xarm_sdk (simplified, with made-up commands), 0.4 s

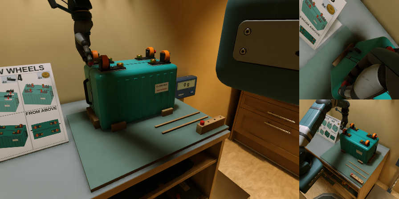R 638 112 283, -71 6 -70, 69 -12 -72, 2, tips 15 36 125, 15 62 125, 7 45 62. Base. Camera 57 334 399, 69 -60 -41, -65 -76 1
arm.set_servo_cartesian([637.9, 111.6, 282.9, -134.2, 2.5, 82.8])
arm.set_gripper_position(19)
arm.move_thumb(15.1, 36.1, 124.6)
arm.move_index(15.3, 61.8, 125.5)
arm.move_middle(6.9, 44.6, 62.3)
base.move(0.0, 0.0, 0.0)

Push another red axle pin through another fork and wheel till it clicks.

arm.set_servo_cartesian([635.7, 105.8, 281.9, -134.3, 2.6, 82.8])
arm.set_gripper_position(0)
arm.move_thumb(20.2, 71.1, 105.5)
arm.move_index(22.3, 26.6, 107.5)
arm.move_middle(6.9, 44.6, 64.3)
